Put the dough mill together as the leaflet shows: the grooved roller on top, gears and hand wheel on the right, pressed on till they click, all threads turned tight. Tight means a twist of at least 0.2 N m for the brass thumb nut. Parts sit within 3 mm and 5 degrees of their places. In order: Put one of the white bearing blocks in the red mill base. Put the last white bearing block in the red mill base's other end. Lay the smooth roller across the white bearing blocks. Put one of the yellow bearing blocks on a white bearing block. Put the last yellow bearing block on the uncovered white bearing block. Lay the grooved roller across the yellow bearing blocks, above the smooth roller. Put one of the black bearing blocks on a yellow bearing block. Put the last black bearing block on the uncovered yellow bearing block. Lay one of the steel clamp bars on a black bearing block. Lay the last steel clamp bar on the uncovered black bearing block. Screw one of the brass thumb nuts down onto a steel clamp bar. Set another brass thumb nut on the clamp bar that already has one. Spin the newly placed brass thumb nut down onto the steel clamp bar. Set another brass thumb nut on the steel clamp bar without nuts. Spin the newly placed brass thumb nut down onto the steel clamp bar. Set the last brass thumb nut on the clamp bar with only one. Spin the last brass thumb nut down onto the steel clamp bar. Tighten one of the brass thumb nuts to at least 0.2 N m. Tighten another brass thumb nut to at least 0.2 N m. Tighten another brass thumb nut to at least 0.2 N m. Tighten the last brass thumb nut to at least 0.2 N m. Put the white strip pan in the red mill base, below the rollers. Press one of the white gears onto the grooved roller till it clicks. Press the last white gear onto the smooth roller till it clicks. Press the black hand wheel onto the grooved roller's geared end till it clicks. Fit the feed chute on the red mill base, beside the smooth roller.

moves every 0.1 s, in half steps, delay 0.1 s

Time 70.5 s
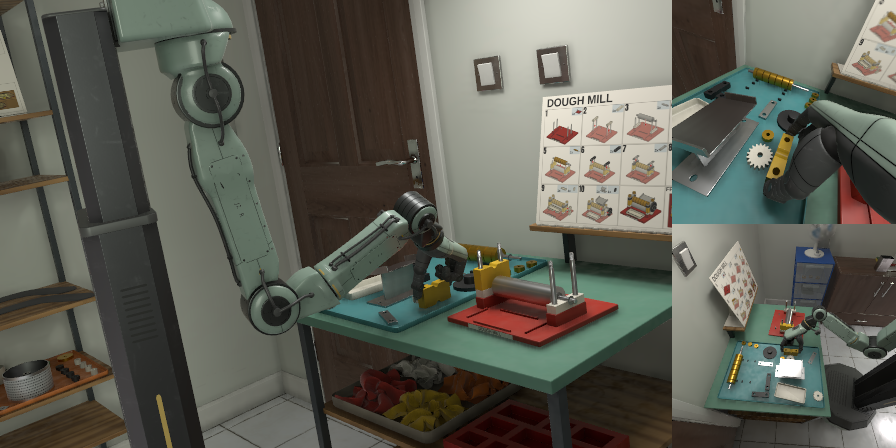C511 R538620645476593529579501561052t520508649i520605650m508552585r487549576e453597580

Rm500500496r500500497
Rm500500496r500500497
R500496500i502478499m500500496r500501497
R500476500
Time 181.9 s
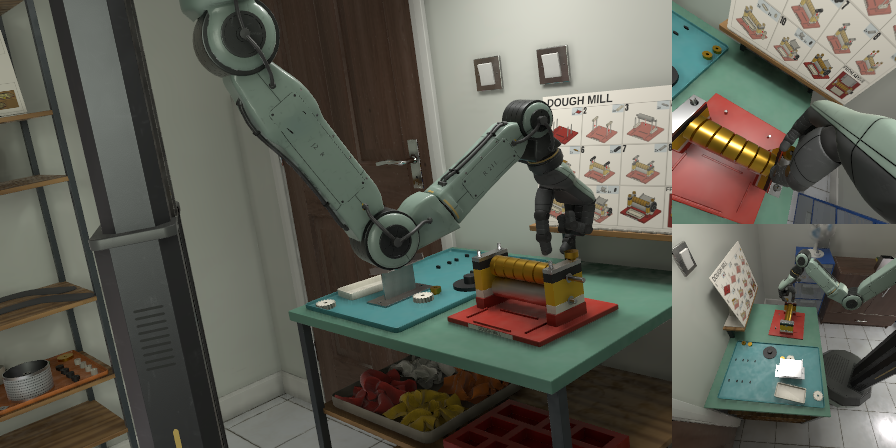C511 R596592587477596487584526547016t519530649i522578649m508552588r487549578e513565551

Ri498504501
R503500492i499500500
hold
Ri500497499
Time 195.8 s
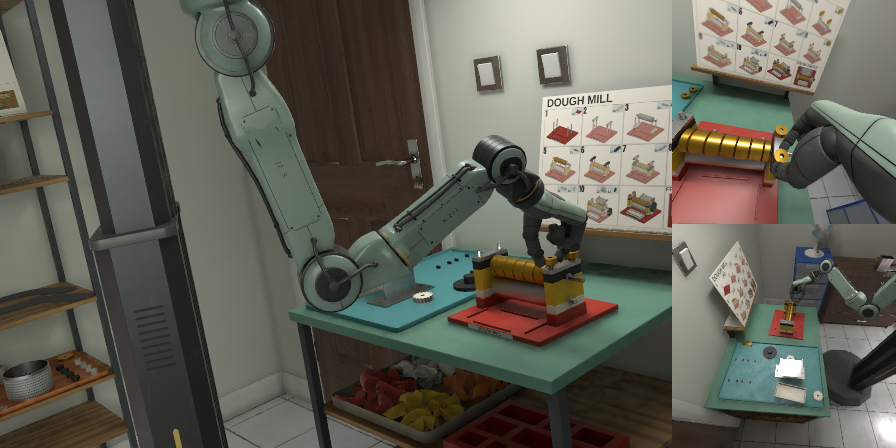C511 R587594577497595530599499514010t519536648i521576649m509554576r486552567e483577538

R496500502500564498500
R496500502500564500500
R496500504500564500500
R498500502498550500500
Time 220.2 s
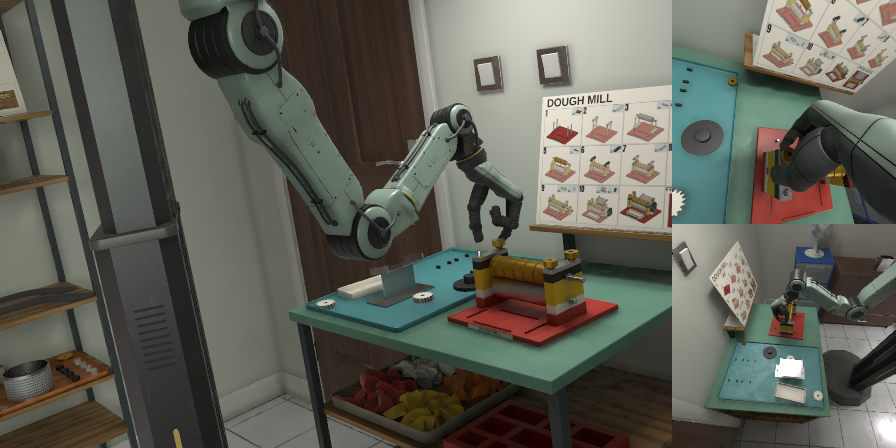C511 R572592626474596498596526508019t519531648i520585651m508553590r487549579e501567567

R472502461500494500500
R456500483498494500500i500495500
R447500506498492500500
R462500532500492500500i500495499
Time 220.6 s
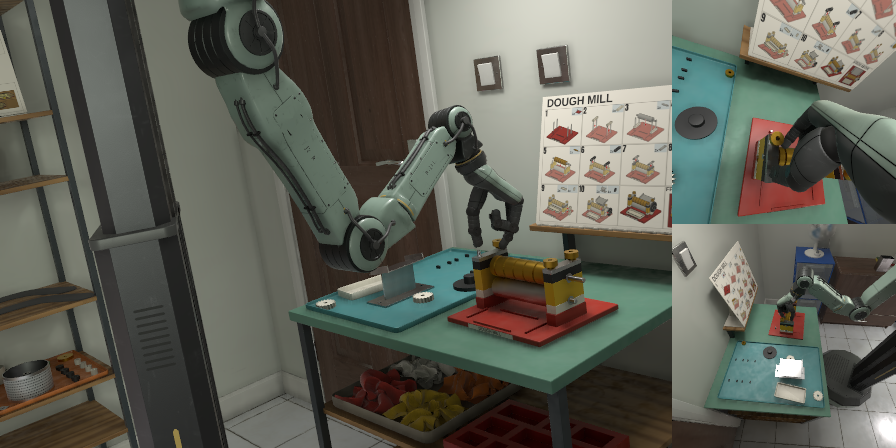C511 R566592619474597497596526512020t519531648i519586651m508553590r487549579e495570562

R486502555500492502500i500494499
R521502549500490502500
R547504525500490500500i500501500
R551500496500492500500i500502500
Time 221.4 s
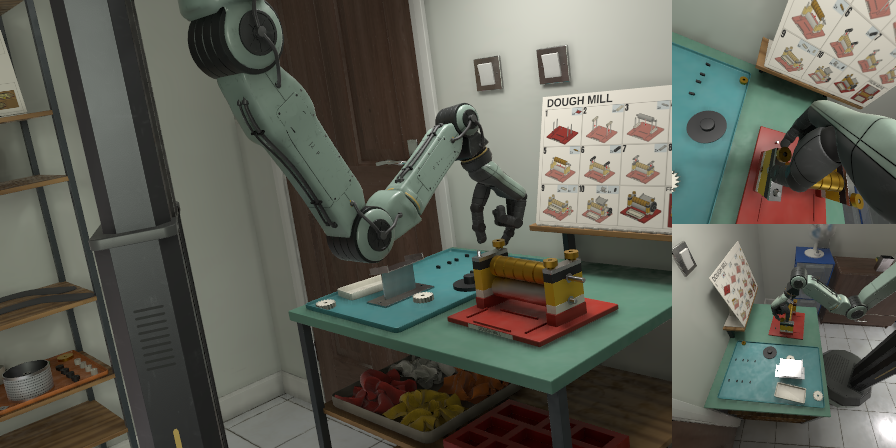C511 R572592624475597494593526525020t519531648i520587651m508553590r487549579e500568564

R461502468500494500500i500495499
R452500497498492500500i500494499
R453500525498492500500
R479500546500492502500i500495499
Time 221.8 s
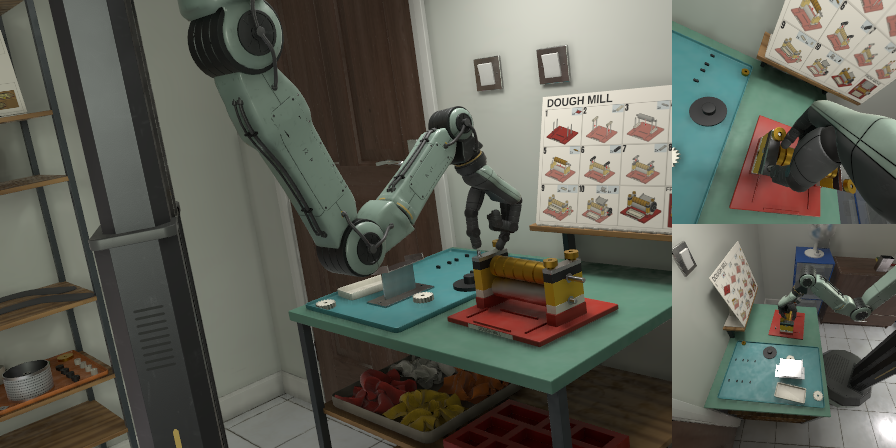C511 R564592619476597492592525529018t519531648i520582650m508553590r487549579e494571561

R512502554500492502500
R538500534500492500500i499502500
R547502507500492500500
R542500481500492500500i499504501
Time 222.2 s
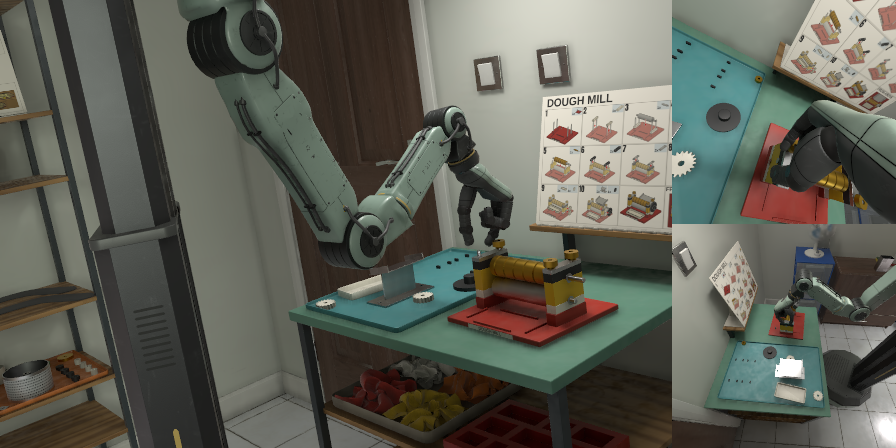C511 R567593628476596490590526535016t519531648i521578649m508553590r487549579e500567566

R532498463500492500500i498506501
R513500451500494500500
R491502451500494500500
R468502462500494500500i500496499
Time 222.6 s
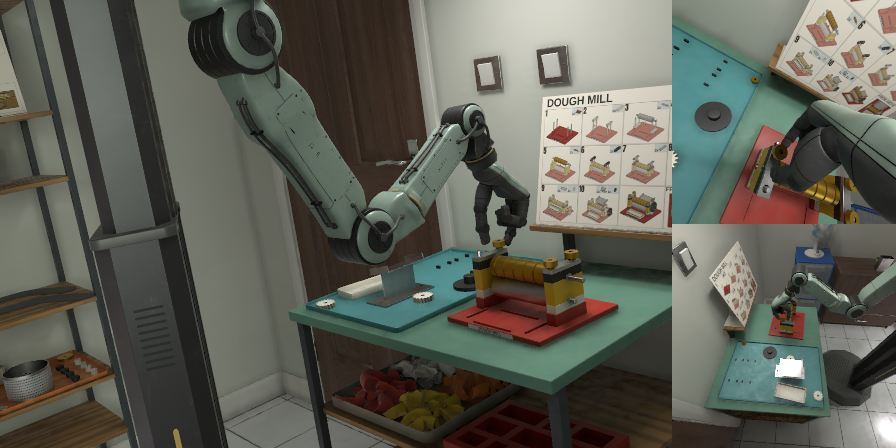C511 R572592621476597490588526541020t519531648i519588651m508553590r487549579e500568562

R452500481500494500500i500494499
R452500513500492500500i500494499
R465502540498492500500i500496500
R499502548498492502500i499499500
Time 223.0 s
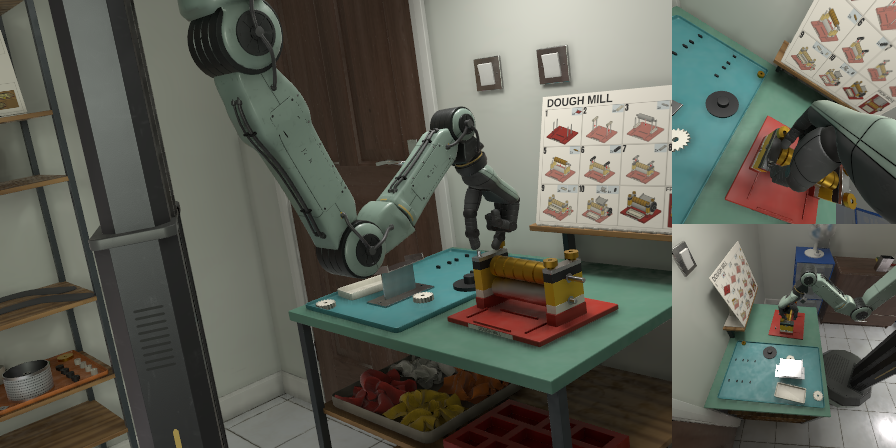C511 R564592618477597489586525544017t519531648i520581650m508553590r487549579e496571560

R532502538500492502500i499501500
R547500515500492500500
R547498493500492500500i499504501
R537498472500494498500i498506501
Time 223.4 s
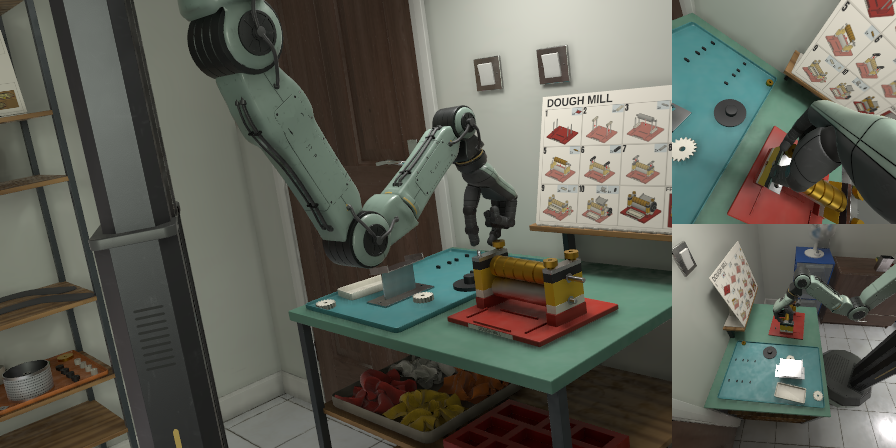C511 R568593627477596486582527551015t519531648i521577649m508553590r487549579e502567565

R525500453500496498500i498506501
R502502448500494500500
R479500455500492500500i500496500
R458500477500492500500i500495500
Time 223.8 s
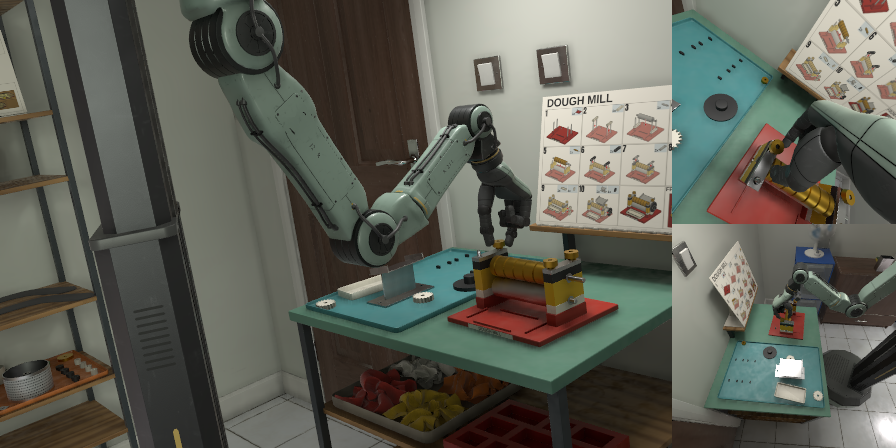C511 R573592620478597486580526554020t519531648i519587651m508553590r487549579e502568562

R447500502500494500500
R462502530500492500500i500496499
R486502551500492502500
R517500548500492502500
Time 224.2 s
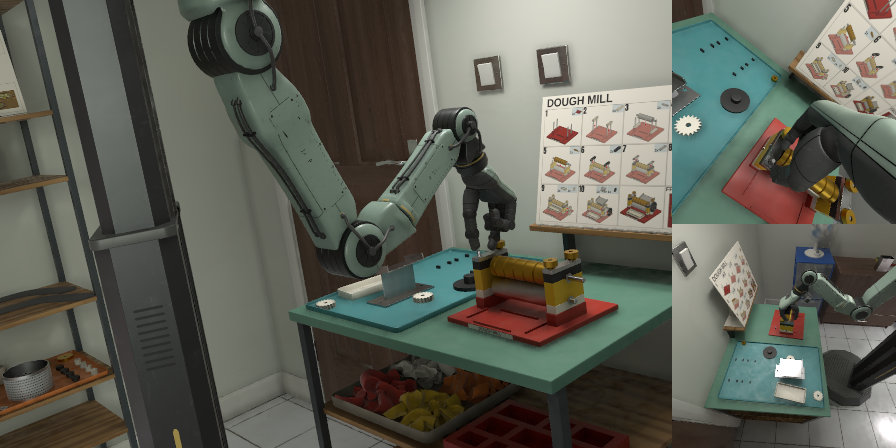C511 R564592620480597485576525559016t519531648i520579650m508553590r487549579e497570561

R541502527500492500500i499502500
R548500501500492500500i499504501
R544498481500494500500i499505501
R532498461500494498500i498505501
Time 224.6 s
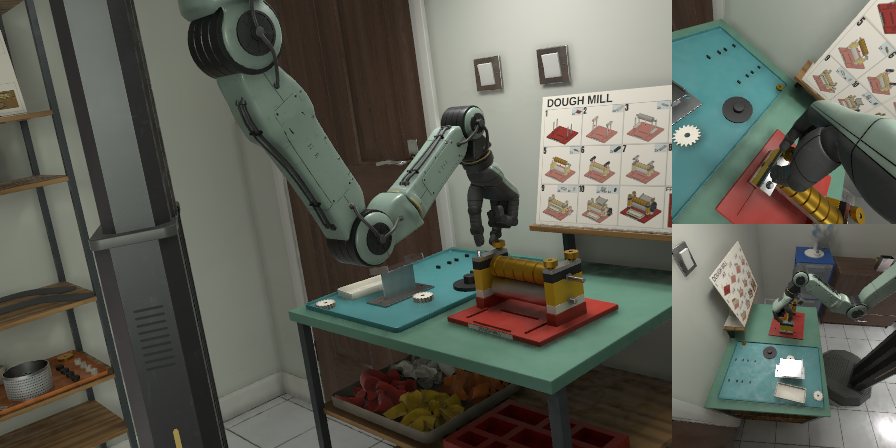C511 R570592626480596483572526565017t519531648i521582650m508553590r487549579e503566564

R511502451500494500500
R485502452500494500500
R464500464500492500500i500495499
R453500493500492500500i500494499
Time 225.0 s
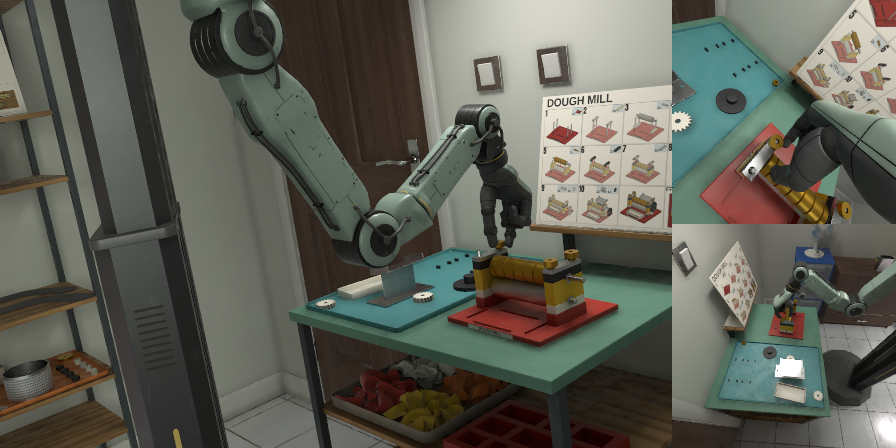C511 R572593616481597483569526568020t519531648i519587651m508553590r487549579e501569559

R453500523498492500500i500493499
R475502544498490500500i500498499
R507504549498492502500i500501500
R517500532500496502500
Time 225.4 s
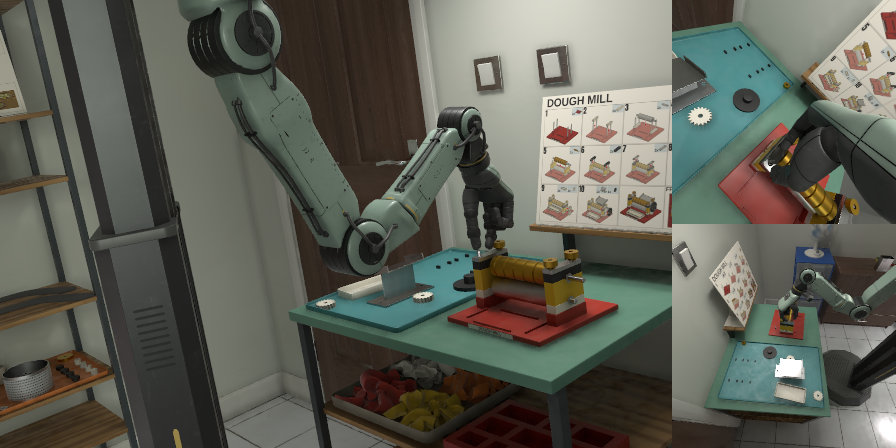C511 R565593621483597481565526572016t519531648i520579649m508553590r487549579e500569562

Ri499504501
R502500498i499503500
Ri499504500
hold
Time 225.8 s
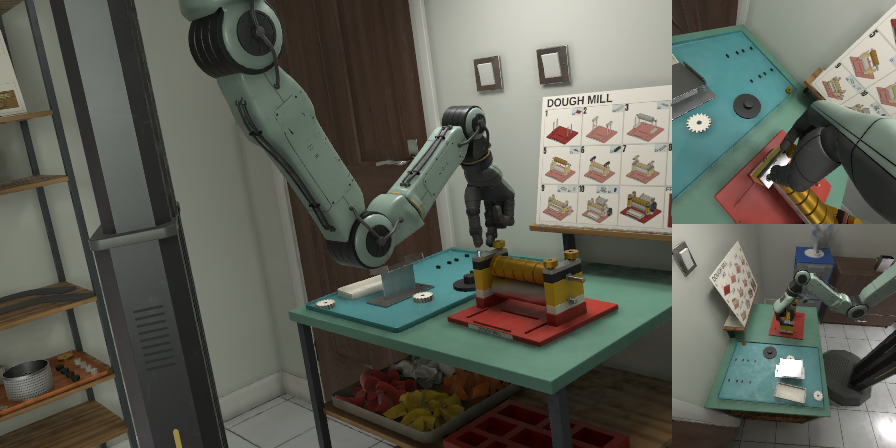C511 R566593624483596480563526573017t519531648i520581650m508553590r487549579e501568563

Ri499503501
Ri499503501
R514498500500498500500
R530498501500494500500
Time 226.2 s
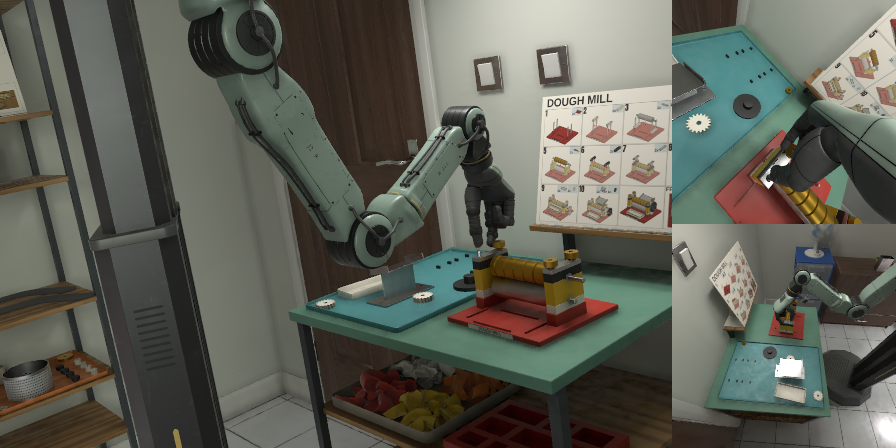C511 R566593624483597481564526573018t519531648i520582650m508553590r487549579e501568563

R539500494500494500500
R538502480500496500500i498501500
R526502469500496500500
R508500461500494498500i499496499
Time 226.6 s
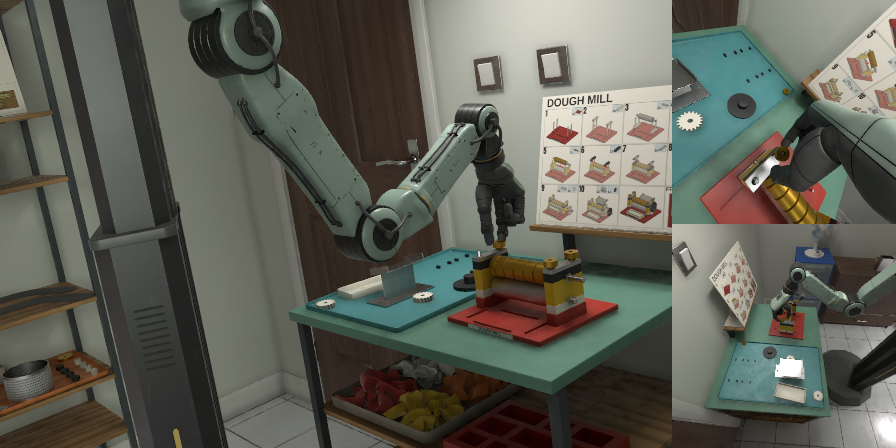C511 R574593623483596480560526576020t519531648i519587651m508553590r487549579e506566563

R488500462500494498500i500496499
R475500467500494500500i500495499
R464500482500494502500i500496500
R456500501500492502500i500495500
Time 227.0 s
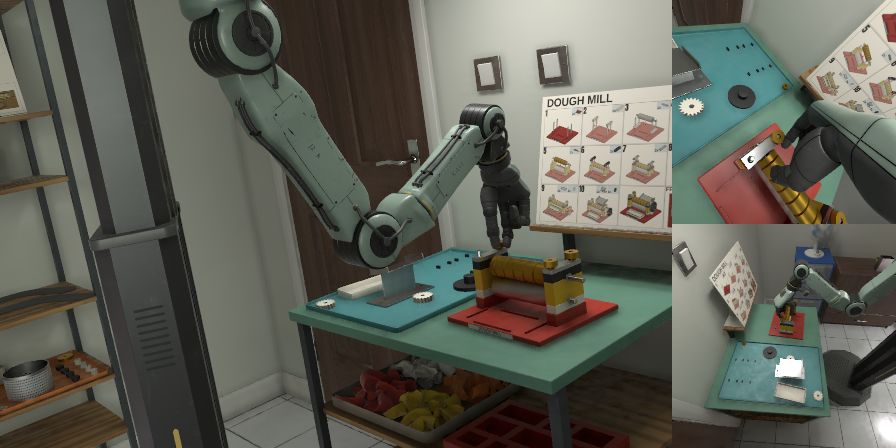C511 R572592615485597480557525578019t519531648i520584650m508553590r487549579e502569558

R461500524498492500500i500497500
R477502542498492500500
R503502545500494502500i500501500
R524500535500494502500
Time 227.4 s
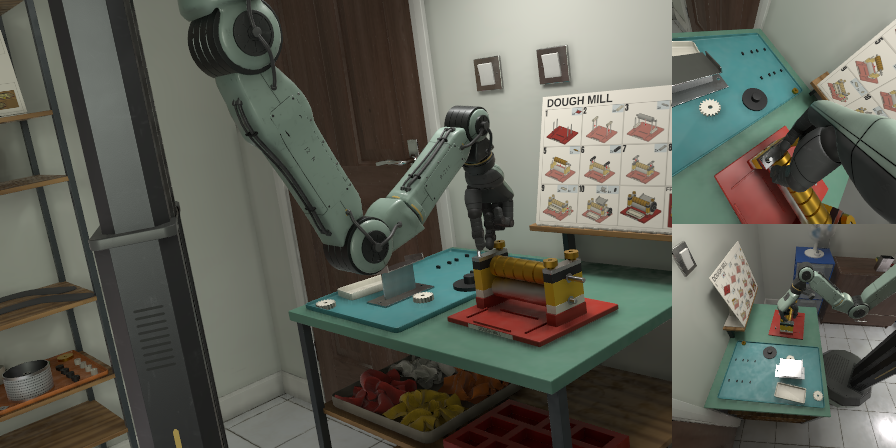C511 R565593621486597478552526581017t519531648i520580650m508553590r487549579e501568561

R536500518500494500500i500503500
R540498504502494498500i499504500
R531498495i498505500
R515500494500500500500
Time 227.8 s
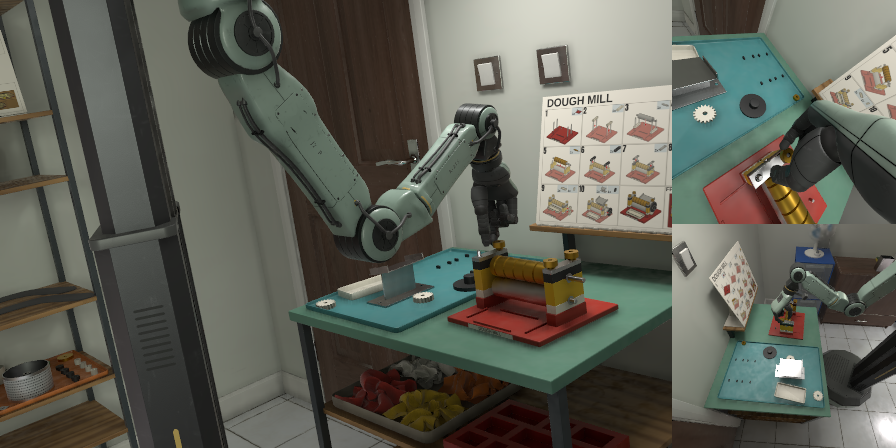C511 R571592625487597478548526584018t519531648i521582650m508553590r487549579e505566564

R505502494
Ri499498500
Ri499497500
hold
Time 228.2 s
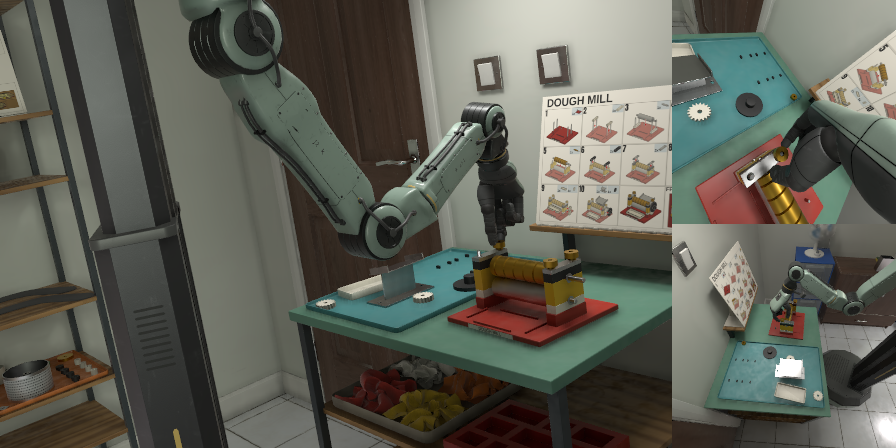C511 R573592624487597478548526584019t519531648i519585650m508553590r487549579e506565564

R500498496i500496500
R500482496
R502462498i500495499
R508446515499502494500i500494499
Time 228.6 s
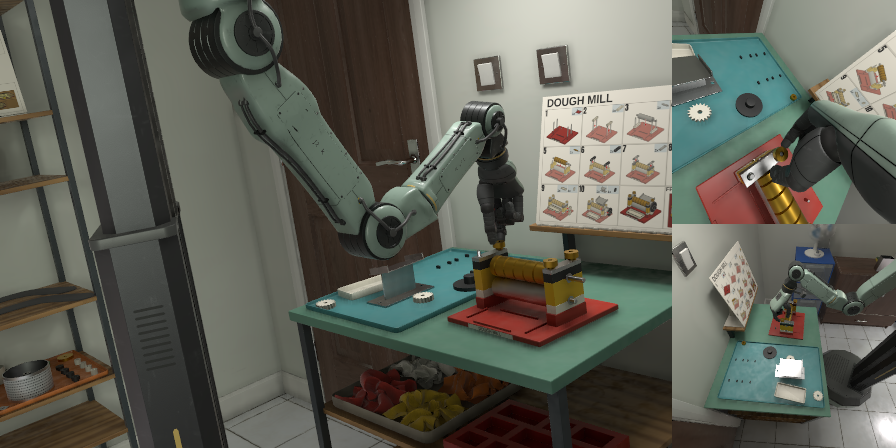C511 R573590624487597478548526584019t519531648i520584651m508553590r487549579e508564565

R518440538499506488500t501499500i500499499
R527450563498508482500i500501500
R537468581497510475500t500498500i499503500
R540478589495512473500i500502500
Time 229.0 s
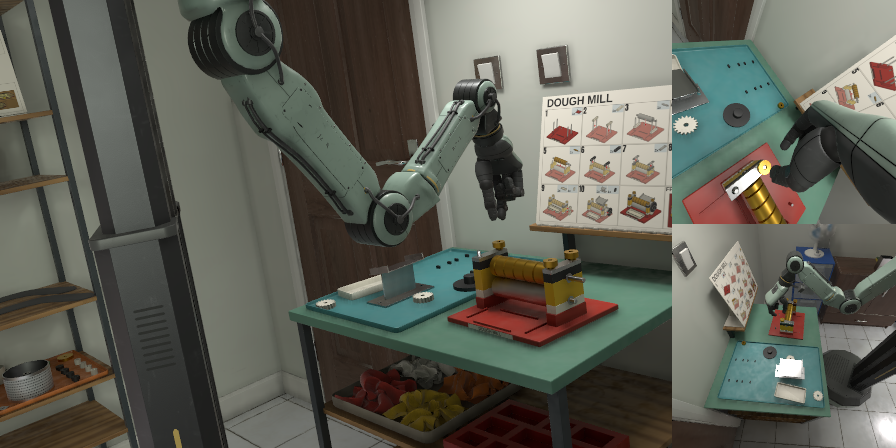C511 R578579634496597477555521581018t520530648i520581650m508553590r487549579e511559574

R542480591495512471500i500502500
R542478591495512471500
R540478591495512471500
R540480589495510471500
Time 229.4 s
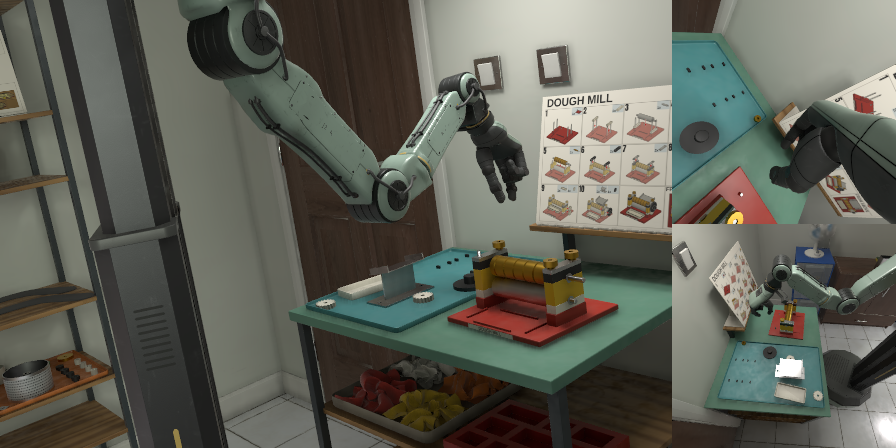C511 R588574654512595472566513574020t519529648i520583650m508553590r487549579e513549589

R540482589493510471500t500499500i499501500
R537484581493510475500
R530486570494508477500
R527488561496506479500
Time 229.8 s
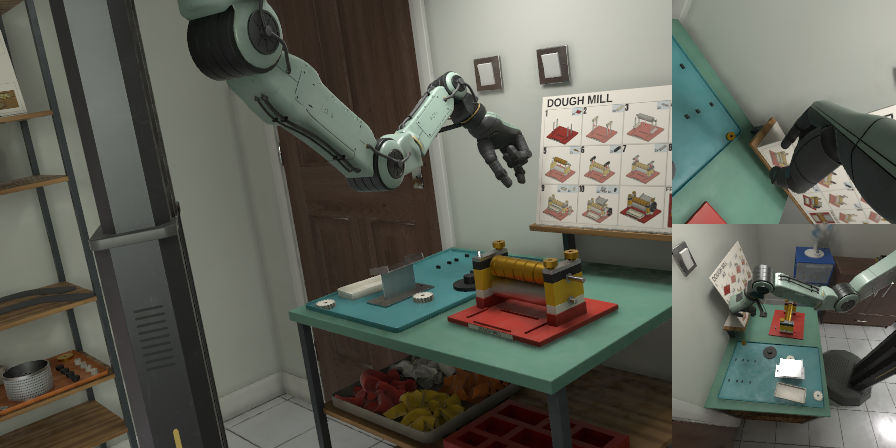C511 R597570672527590465573505568021t519528648i520584650m508553590r487549579e514536603

R524488553496504483500
R522490541497504488500
R511496523499502492500
hold
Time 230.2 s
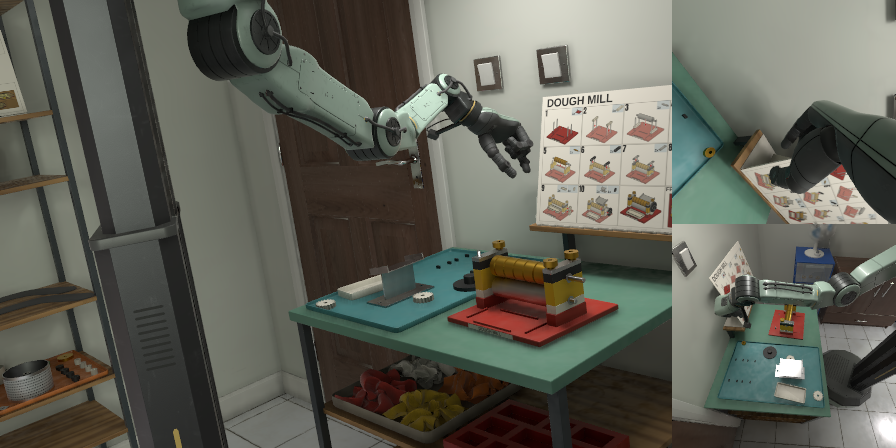C511 R602567682534585461576500565022t519528648i520584650m508553590r487549579e515524611

hold
hold
R500504500
R500512500e500512500
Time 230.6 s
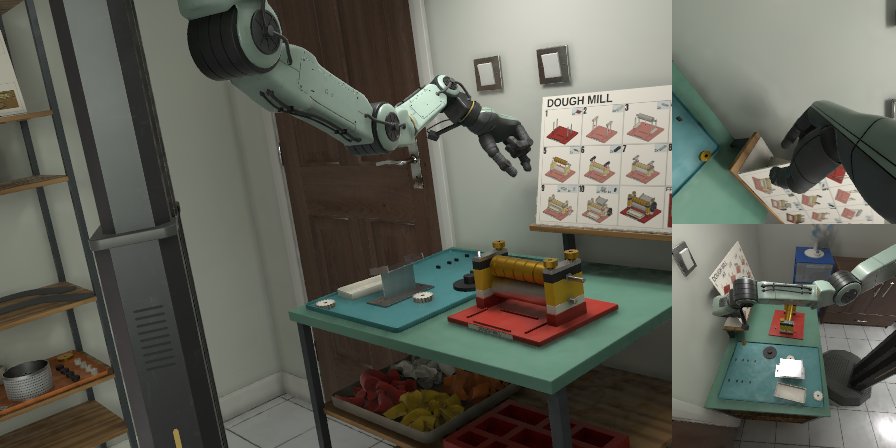C511 R602567682535585461576499565022t519528648i520584650m508553590r487549579e515525610

R500522500e500524500
R500532500e500534500
R502540500e500540500
R500550498e500546500
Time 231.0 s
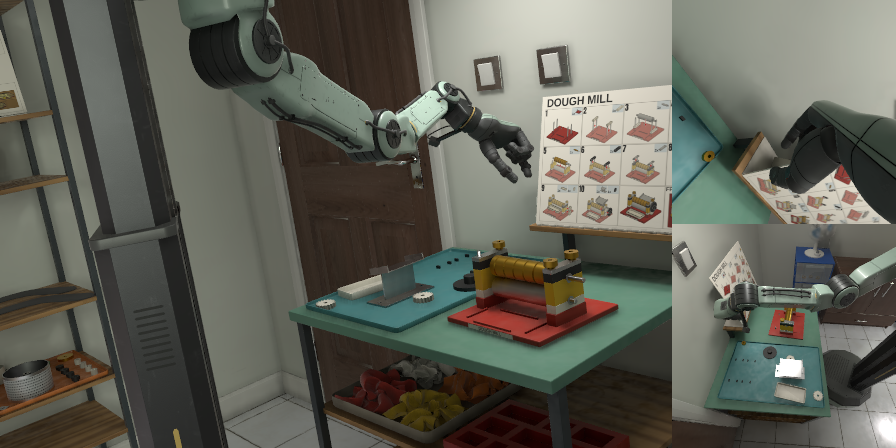C511 R602573682535585461576499565022t519528648i520584650m508553590r487549579e515531610

R500554498e498546498
R500548500e498542500
R500542500e500540500
R500536500e500540500
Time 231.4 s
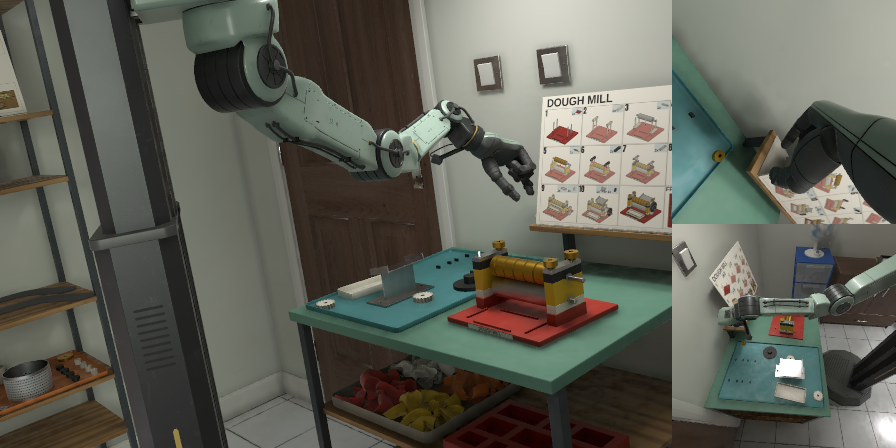C511 R602584682535585461576499565022t519528648i520584650m508553590r487549579e515541610

R500538500e500542500
R500540500e500544500
R500546500e500544500
R500546500e500544500
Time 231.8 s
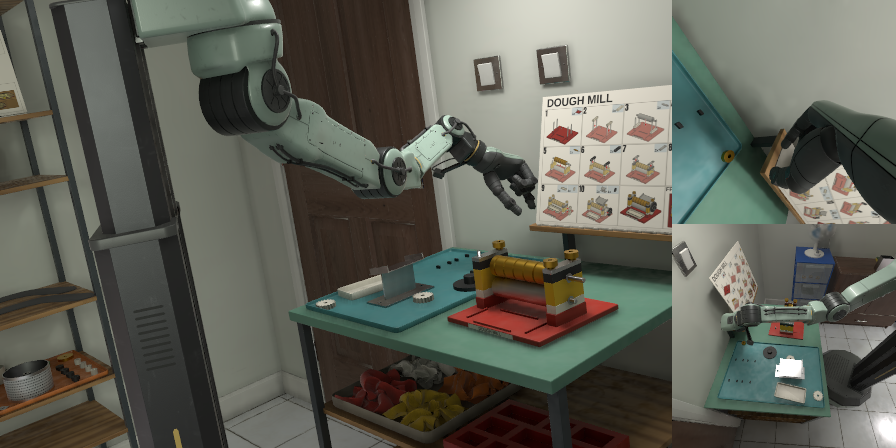C511 R602593682535585461576499565022t519528648i520584650m508553590r487549579e515550610

R500542500e500544500
R500542500e500544500
R500542500e500544500
R500542500e500544500
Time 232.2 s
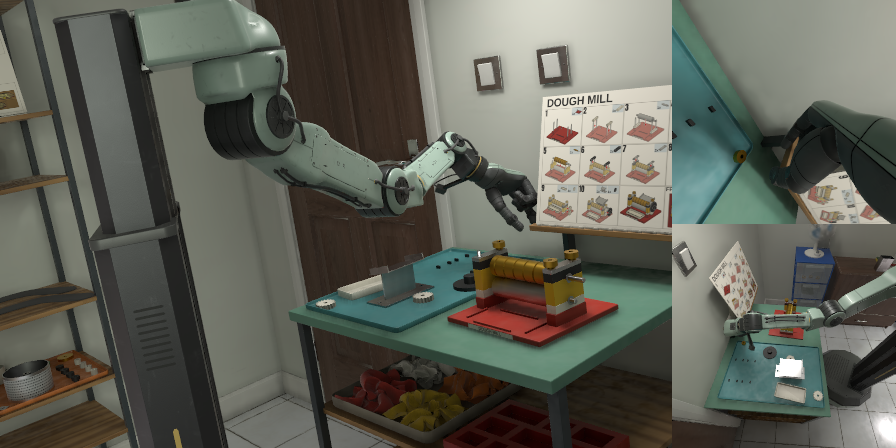C511 R602603682535585461576499565022t519528648i520584650m508553590r487549579e515560610

R500544500e500544500
R500544500e500544500
R500538500e500544500
R500528500e500542500
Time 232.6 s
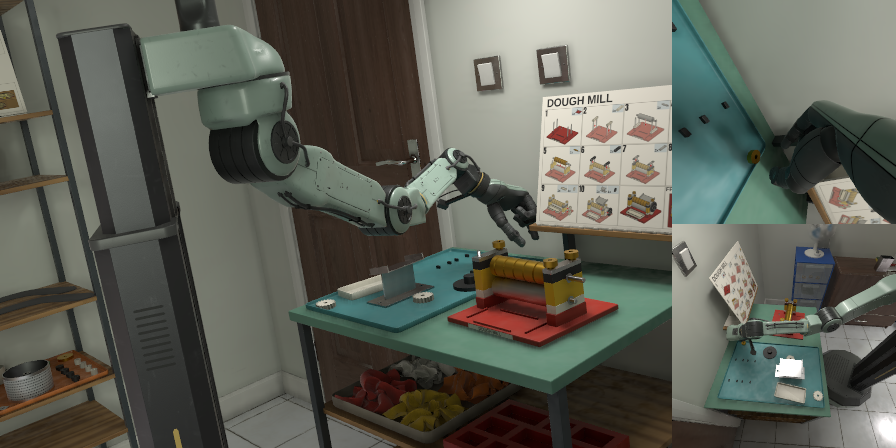C511 R602613682535585461576499565022t519528648i520584650m508553590r487549579e515570610

R500518500e500526500
hold
hold
hold
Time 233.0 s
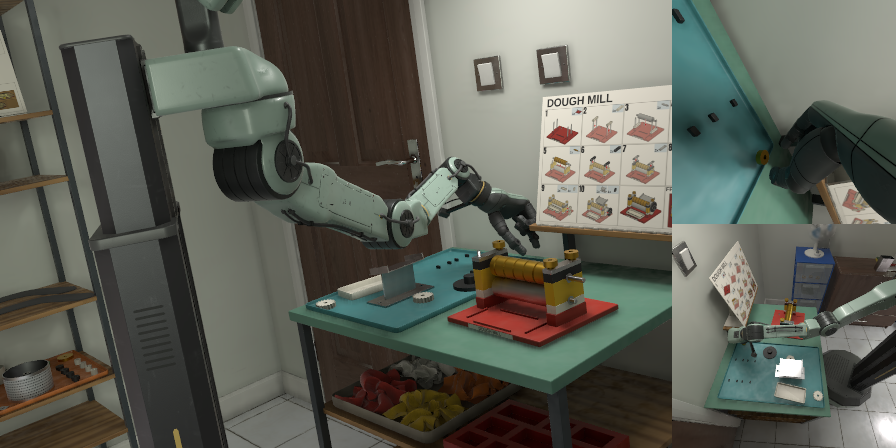C511 R602616683535585461576498565022t519528648i520584650m508553590r487549579e515573611

hold
hold
hold
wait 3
R500520498
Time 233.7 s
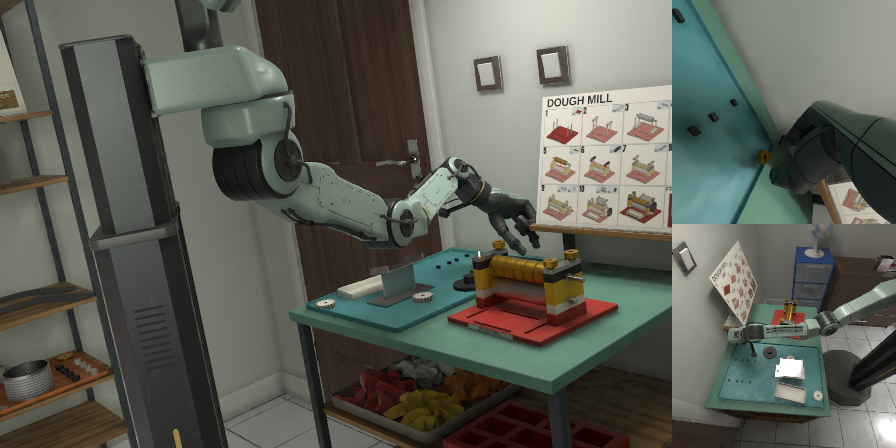C511 R602616682535585461576499565022t519528648i520584650m508553590r487549579e515573610

R502540498500502498500
R502548498
R500542500
R500524500
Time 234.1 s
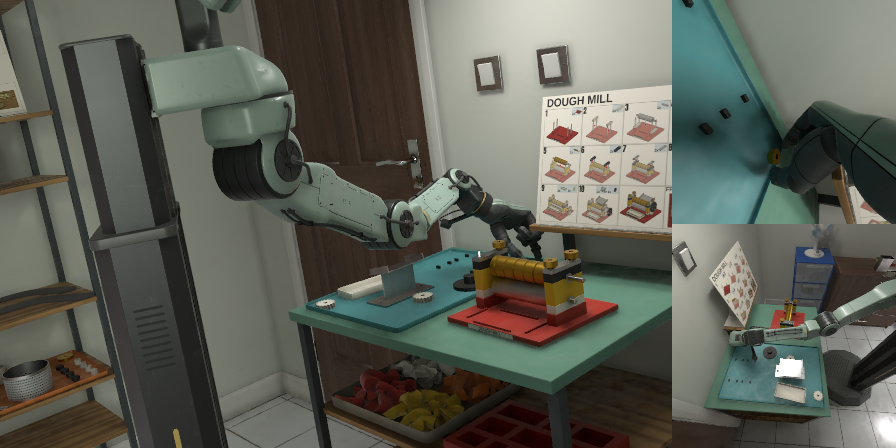C511 R603624682536585460576498564022t519528648i520584650m508553590r487549579e515574610

hold
hold
Rt500501500i500499500
Rt500504500i500496500
Rt500508500i501492500
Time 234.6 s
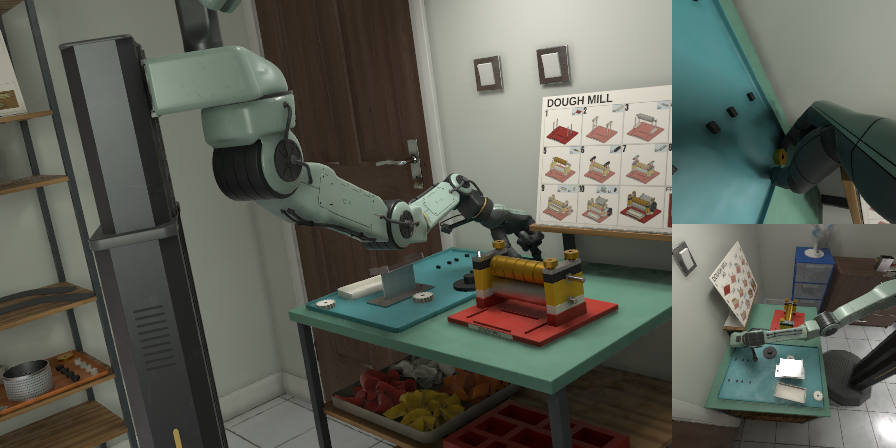C511 R603626682536585461576498565020t519529648i520583650m508553590r487549579e515574610

Rt500510500i501490500
Rt500502500i500498500m500500499
Rt501505499i501494498m500500497r500500498
Rt502511497i502489496m500499496r500500496
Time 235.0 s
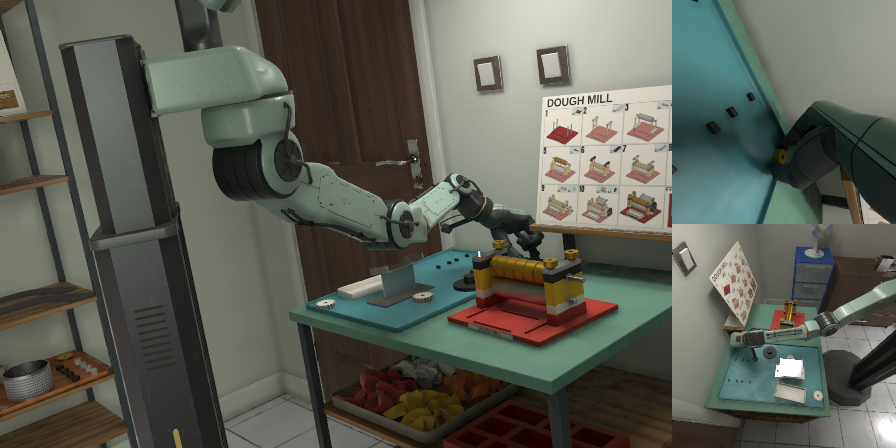C511 R603626682536585461576498565012t519534648i521577650m508553589r487549579e515574610

Rt502513496i502487496m500500496
Rt502514496i502487496m500500496r500500497
Rt501513497i502487497m500500496r500500497
Rm500500496r500500497
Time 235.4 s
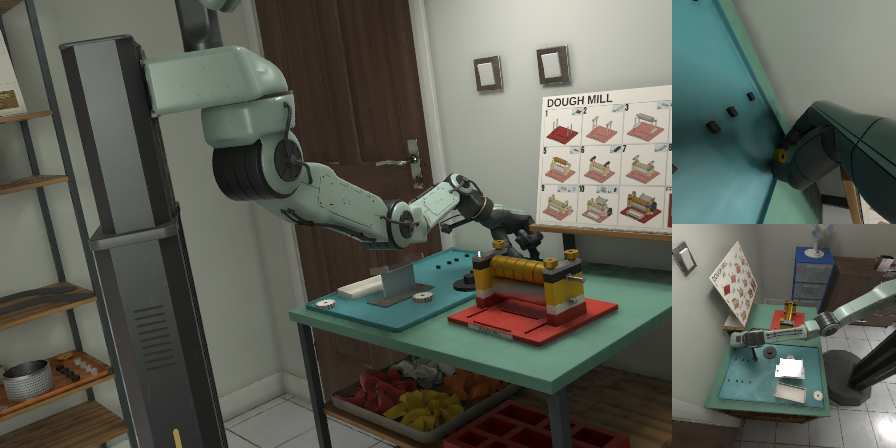C511 R603626682536585461576498565009t520536648i521576649m508553583r487549574e515574610

Rm500500496r500501497
Ri502487496m500500496r500501497
hold
R500496500m500501497r500501497
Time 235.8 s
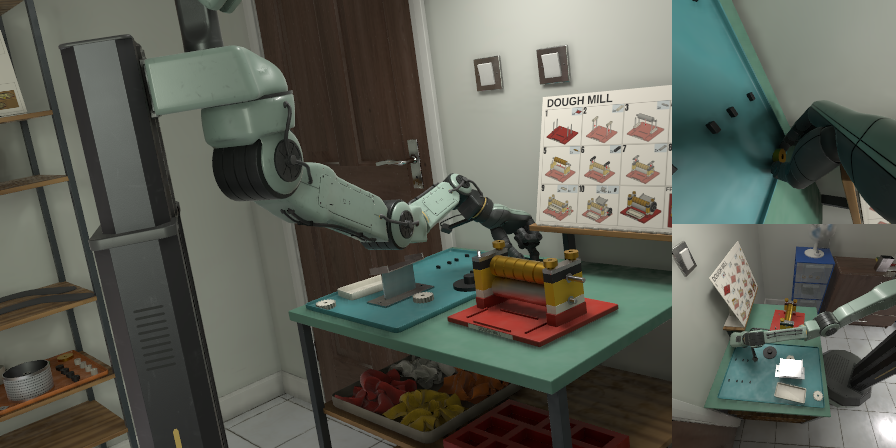C511 R603626682536585461576498565009t520536648i521576650m508553578r487550570e515574610

R500486500e500486500
R500472500e500470500
R500460500m500501499r500501499e500460500
R498452498e500460500
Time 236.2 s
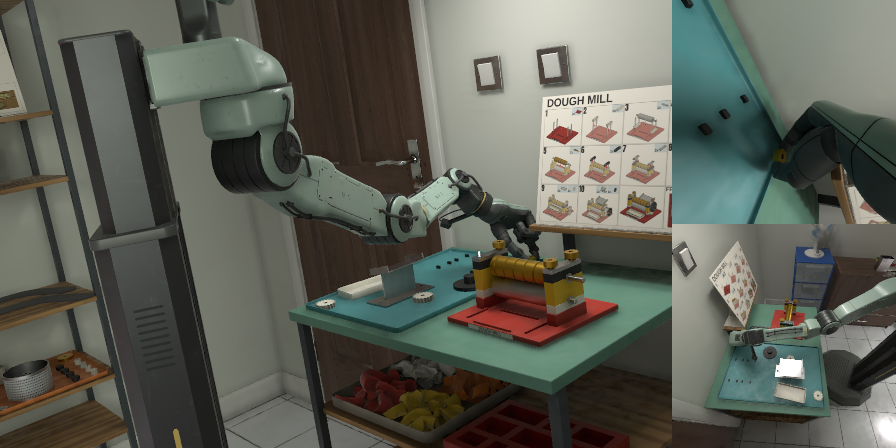C511 R603621682536585461576498565010t520536648i521576650m508554577r486551568e515571610

R498448500e500458500
R500452500e500456500
R500454500e500456500
R500456500e500458500
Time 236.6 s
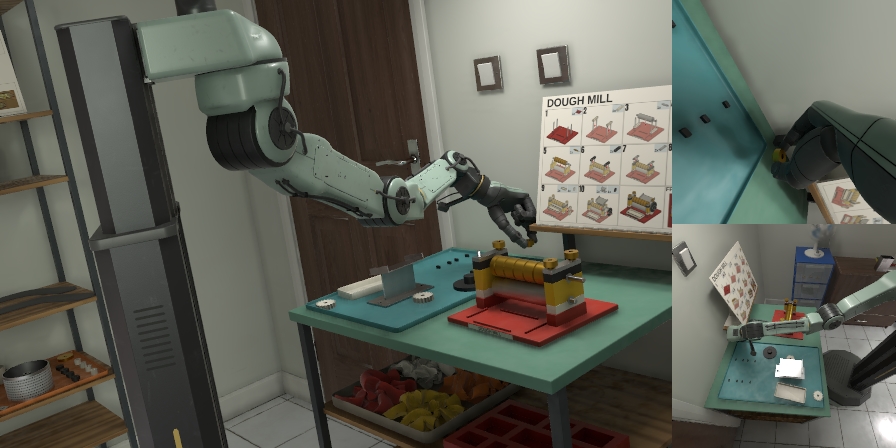C511 R603609682536585461576498565010t520536648i521576650m508554576r486552568e514559610

R500460500e500460500
R500460500e500460500
R500462500e500460500
R500460498e500460500
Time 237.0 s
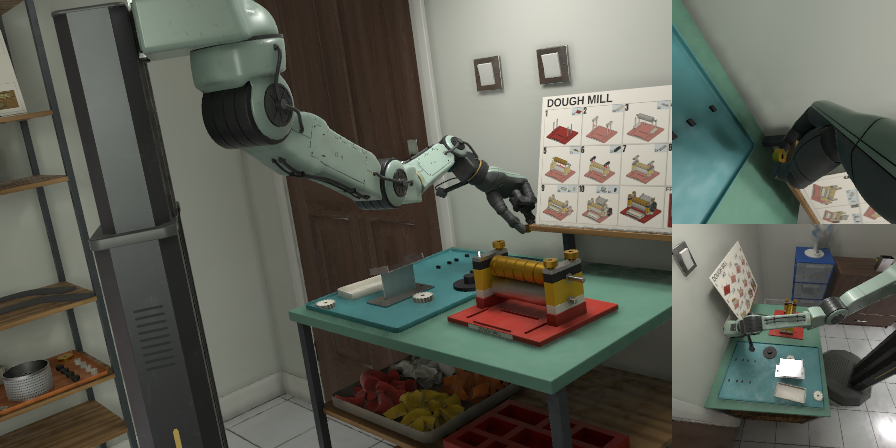C511 R603600682536585461576498565010t520536648i521576650m508554576r486552568e514550610

R500458498e500458500
R500458500e500456500
R500460500e500458500
R500458500e500460500
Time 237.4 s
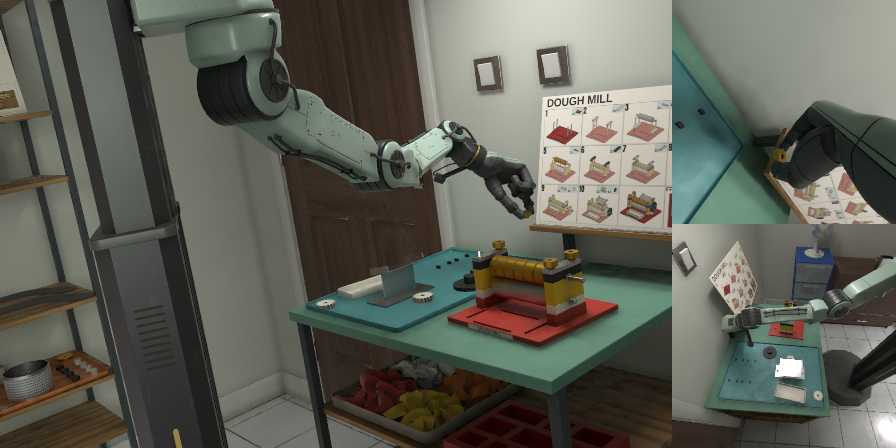C511 R603591682536585461576498565010t520536648i521576650m508554576r486552568e514541610

R500460500e500460500
R500460500e500460500
R500460500e500460500
R500460500e500460500
